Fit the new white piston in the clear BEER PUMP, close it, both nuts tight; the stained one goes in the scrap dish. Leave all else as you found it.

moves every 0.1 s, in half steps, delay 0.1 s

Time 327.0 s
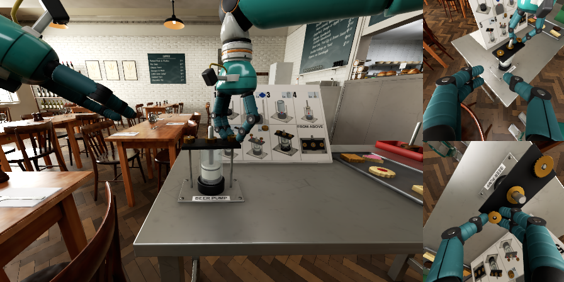C518 R511521335500600500431500572017t500483645i512517646m488517646e568467287 L460504317555560559573500432033t500526645i512475646m488476646e368492242

R498500500500594500500t500507497m500495498
R498500500500614500500t500508497i500494498m500494498
R498500502500618500500t500510496i500494498m500494498
R498498502500618500500t500511496i500493498m500493498
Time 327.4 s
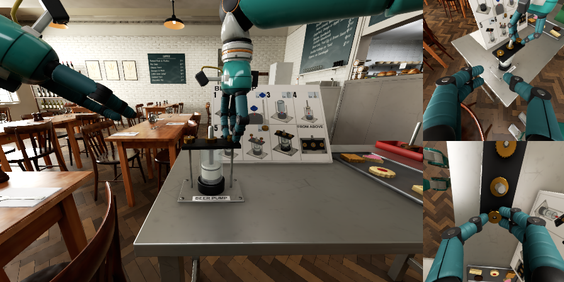C518 R511521335500600500492500600017t500483645i512517646m488516646e568467287 L460504317555559559573500432033t500526645i512475646m488476646e368492242

R498498502500618500500t500512496i500492498m500493498
R498500502500618500500
R498500502500620498500t500512495
R500500504500620498500e496506500
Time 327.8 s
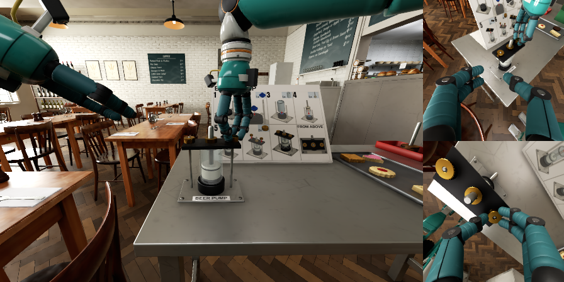C518 R510521335500600500572500569016t500483645i512516646m488516646e568467287 L460504317555559559573500432033t500526645i512475646m488476646e368492242

R500500504500618500500
R502500504502618500500
R502500504500620500500
R502498502500620500500
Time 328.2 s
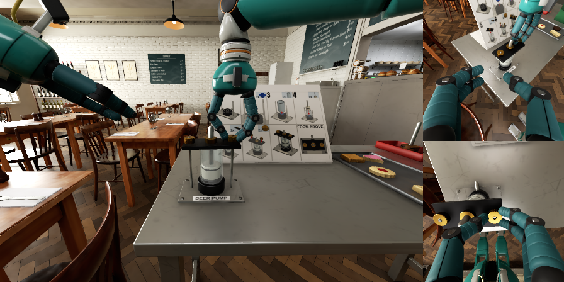C518 R510521335500600500599500488016t500484645i512516646m488516646e567468287 L460504317555560559573500432033t500526645i512475646m488476646e368492242

R504500502500618498500
R504500502500618498500
R504500502500620500500
R504500500500620500500
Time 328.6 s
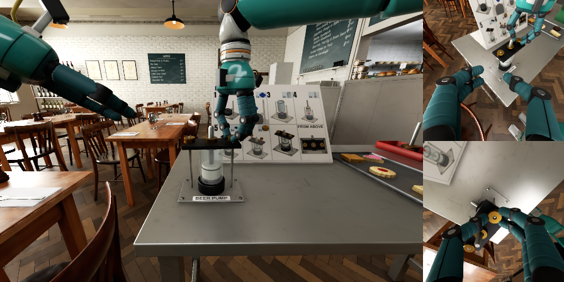C518 R510521336500600500553500415016t500484645i512517646m488516646e567468287 L460504317555559559573500432033t500526645i512475646m488476646e368492242

R504500500500620500500
R504500500500618500500
R502500498500618500500t500509497i500494498m500494498
R502500498500618500500t500503499i500498499m500498499
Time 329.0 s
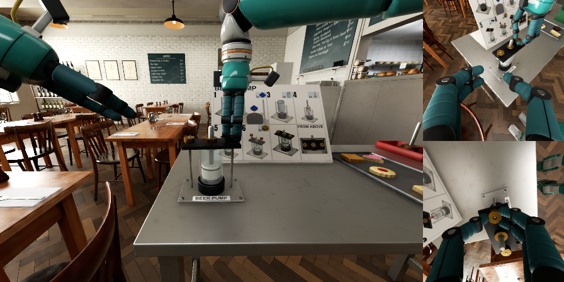C518 R511521336500600500468500405016t500484645i512517646m488516646e567468287 L460504317555560559573500432033t500526645i512475646m488476646e368492242

R502500498498612500500t500499500i500501500m500501500e498508500
R500500498498570500500t500498500i500502500m500502500
R500500498500516500500t500497500i500503500m500503500
R500500500500454500500i500503500m500503500
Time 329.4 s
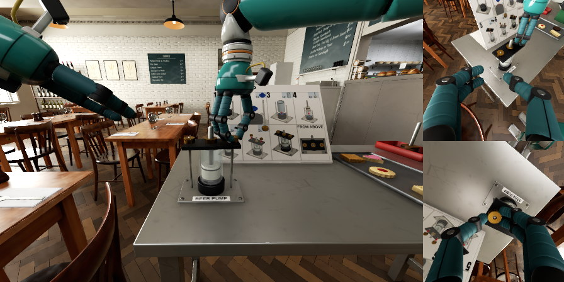C518 R511521336500600500418500443020t500481645i512518646m488518646e567469287 L460504317555560559573500432033t500526645i512475646m488476646e368492242

R500500500500406500500t500498500i500502500
R498496500500386500500
R498494500500382500500m500501500
R498492500500382500500t500499500i500501500m500501500
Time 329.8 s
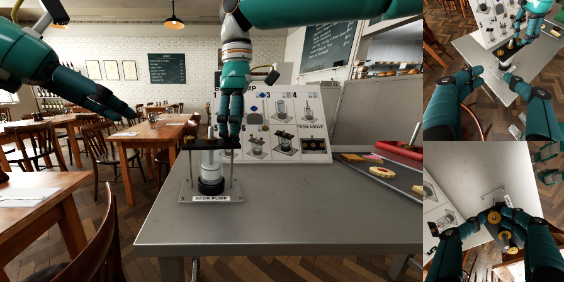C518 R511521336500600500472500404025t500479645i512520646m488520646e567469287 L460504317555560559573500432033t500526645i512475646m488476646e368492242

R498492500500382500500t500499500
R498494500500382500500
R500496500500380500500t500499500
R500498500500382502500
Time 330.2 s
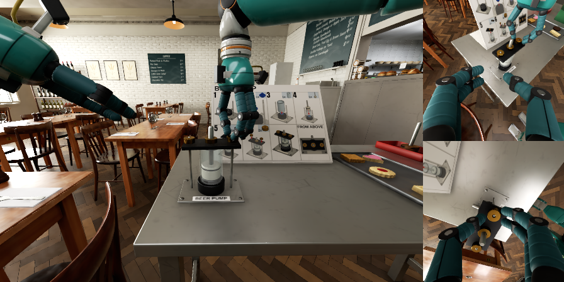C518 R511519336500600500556500417026t500478645i512521646m488521646e567467287 L460504317555560559573500432033t500526645i512475646m488476646e368492242

R500498500500382502500
R500500498500382500500
R500500498500380500500
R500500498500380500500
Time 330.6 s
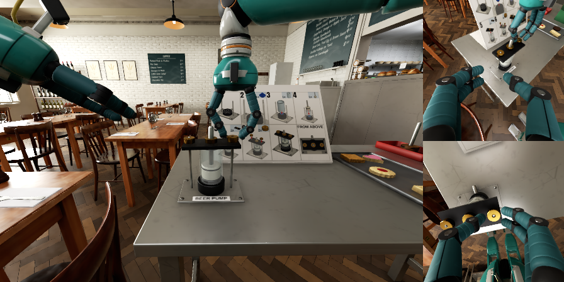C518 R511519335500600500600500492027t500477645i512521646m488521646e567467287 L460504317555560559573500432033t500526645i512475646m488476646e368492242

R500500500500382502500
R500500500500382502500
R500502498500382500500
R500504498500382500500
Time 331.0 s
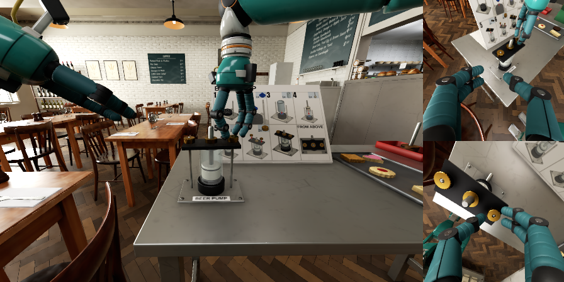C518 R511519335500600500569500572027t500477645i512521646m488521646e567467287 L460504317555560559573500432033t500526645i512475646m488476646e368492242

R502506500500382500500
R502508500500382500500
R502508500500382500500t500504500i500496500m500496500
R502504500500382500500t500505500
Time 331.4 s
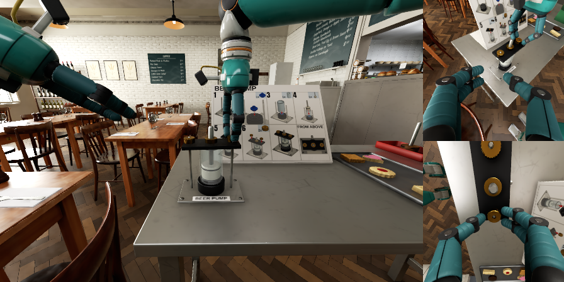C518 R511520335500600500487500599027t500477645i512521646m488521646e568467287 L460504317555560559573500432033t500526645i512475646m488476646e368492242

R502502502500390500500t500505500i500496500m500496500
R500502502500430500500t500501500i500499500m500499500
R500500500500474500500t500505498i500496499m500496499
R500500500t500510496i500493498m500493498
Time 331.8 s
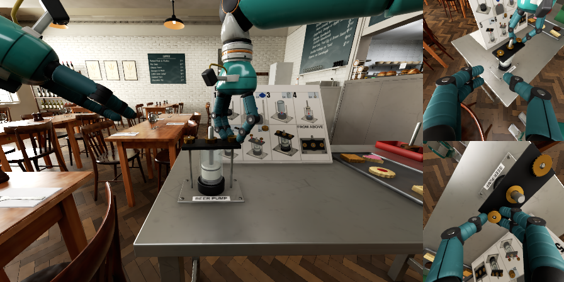C518 R511521335500600500431500572020t500481646i512518646m488517646e568468287 L460504317555560559573500432033t500526645i512475646m488476646e368492242

Rt500511496
R498500500500508500500i500493497m500493497
R498500500500550500500t500511496i500492497m500492497
R498500500500594500500
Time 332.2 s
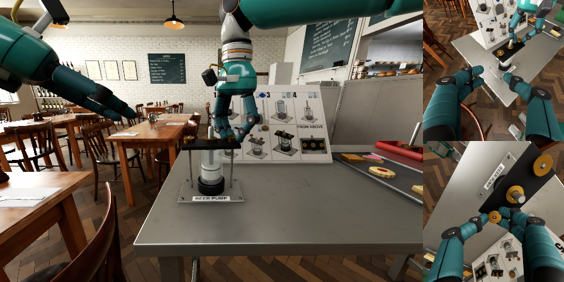C518 R511521335500600500435500576016t500483645i512516646m488515646e568468287 L460504317555560559573500432033t500526645i512475646m488476646e368492242

R498498500500614500500
R498498500500618500500t500512495i500491497
R498500500500620500500
R498500502500618500500
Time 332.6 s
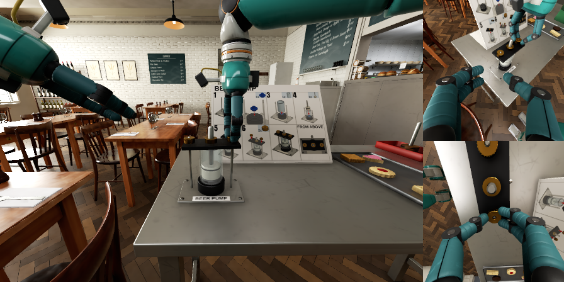C518 R511521335500600500514500599016t500483645i512516646m488515646e568468287 L460504317555560559573500432033t500526645i512475646m488476646e368492242

R498500502500618500500
R498500502500620500500e498506500
R500500504500620500500
R500498504500620500500
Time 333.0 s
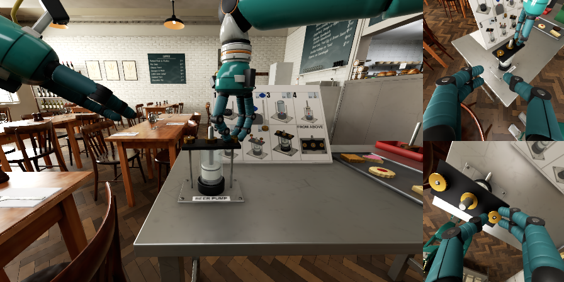C518 R510521335500600500586501551016t500483645i512516646m488515646e567468287 L460504317555559559573500432033t500526645i512475646m488476646e368492242

R500498504500618498500
R500500504500618498500
R502500502502618498500
R502498502502618500500
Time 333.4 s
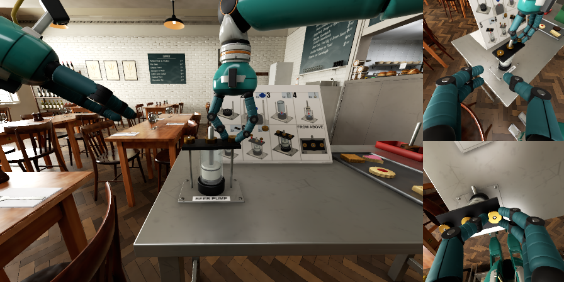C518 R510521336500600500594500466016t500483645i512516646m488515646e567468287 L460504317555560559573500432033t500526645i512475646m488476646e368492242

R502500502500618500500
R504500502500620500500
R504498502500620500500
R504500500500620500500
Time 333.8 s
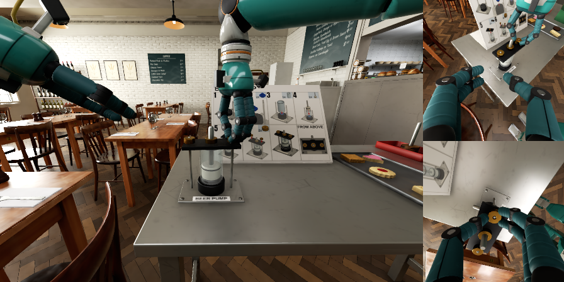C518 R510521336500600500533501406016t500483645i512516646m488515646e567468287 L460504317555560559573500432033t500526645i512475646m488476646e368492242

R504500500500620500500e500508502
R502500500498618500500t500509497i500494498m500494498
R502500498498618500500t500503499i500498499m500498499
R502498498500612498500t500499500i500501500m500501500
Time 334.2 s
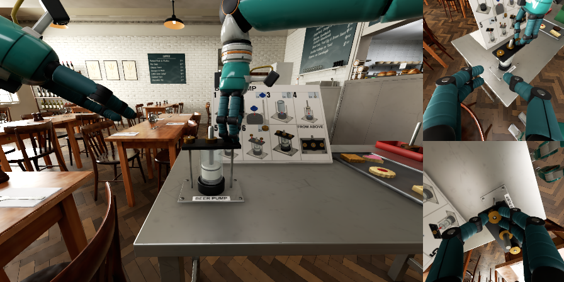C518 R511521336499600500448500415016t500483645i512516646m488515646e567469287 L460504317555560559573500432033t500526645i512475646m488476646e368492242

R502500498500570498500t500498500i500502500m500502500
R500500498500516500500t500497500i500503500m500503500
R500500500500454502500
R500500500500406500500
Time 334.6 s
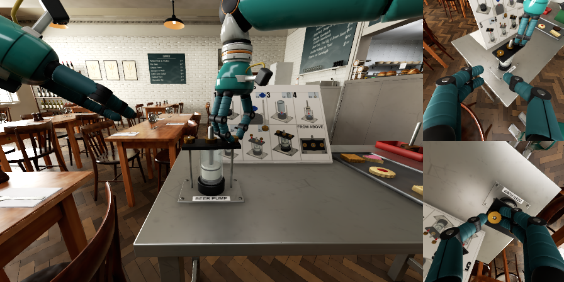C518 R511521336500600500421500438022t500480645i512519646m488518646e567469287 L460504317555560559573500432033t500526645i512475646m488476646e368492242

R498498500500386500500t500499500m500501500
R498494500500382500500t500499500i500501500m500502500
R498492500500382500500t500498500
R498492500500382500500
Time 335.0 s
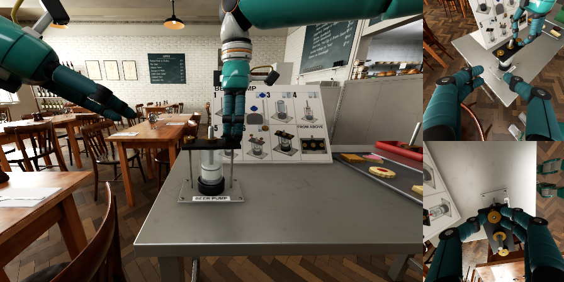C518 R511520336500600500494500400024t500479645i512520646m488520646e567469287 L460504317555560559573500432033t500526645i512475646m488476646e368492242

R498494500500382500500i500501500
R500496500500382500500
R500498500500382500500
R500498500500380500500
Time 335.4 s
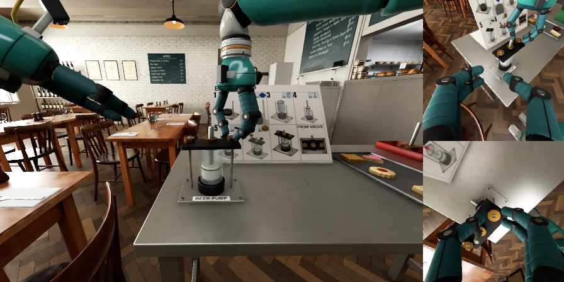C518 R511519336500600500573500432027t500478645i512521646m488521646e567468287 L460504317555560559573500432033t500526645i512475646m488476646e368492242

R500498498500380500500
R500500498500382500500
R500500500500382502500
R500500500500382502500
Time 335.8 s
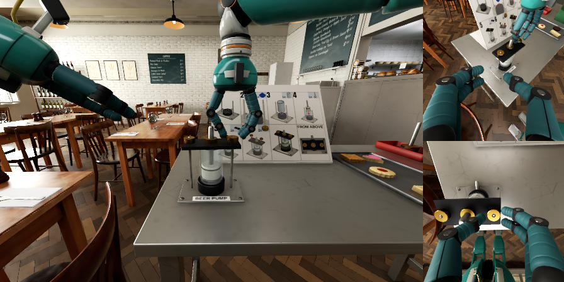C518 R511519336500600500599500514027t500478645i512521646m488521646e567467287 L460504317555560559573500432033t500526645i512475646m488476646e368492242

R500502498500382500500
R500504498500382500500
R500504498500380500500
R502504500500382500500
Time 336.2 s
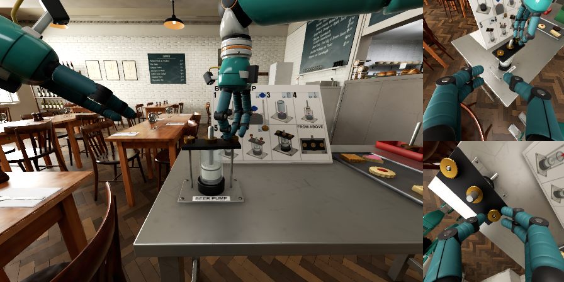C518 R510519335500600500552500586027t500478645i512521646m488521646e567467287 L460504317555560559573500432033t500526645i512475646m488476646e368492242

R502506500500382500500
R502508500500380500500t500503500i500497500m500497500
R502506500500380500500t500504500i500496500m500496500
R502502502500390500500
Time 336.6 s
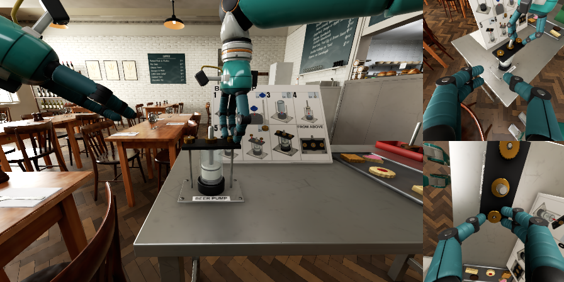C518 R511521335500600500466500594025t500479645i512520646m488520646e568468287 L460504317555560559573500432033t500526645i512475646m488476646e368492242

R500500500500430500500t500504500i500496500m500496500
Rt500503499i500498500m500498500
Rt500508497i500495498m500495498
R500500500500500500500t500512495i500491497m500492497
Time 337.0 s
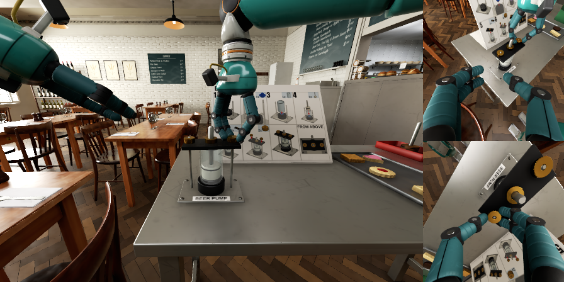C518 R511521335500600500430500572017t500483645i512517646m488516646e568468287 L460504317555560559573500432033t500526645i512475646m488476646e368492242

Rm500492497
R500500500500508500500m500492497
R498500500500550500500
R498500500500594500500
R498500500500614500500
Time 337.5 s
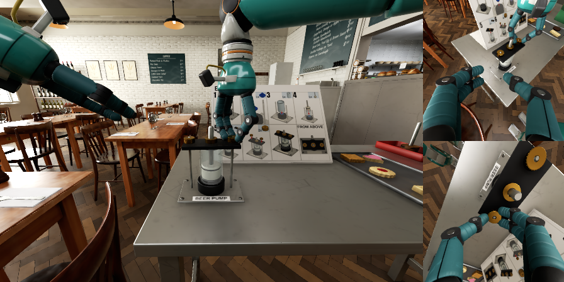C518 R511521335500600500451500587016t500483644i512516646m488516645e568468287 L460504317555560559573500432033t500526645i512475646m488476646e368492242

R498500500500618500500
R498498502500618500500
R498500502500620500500
R498500502500620500500e498508500
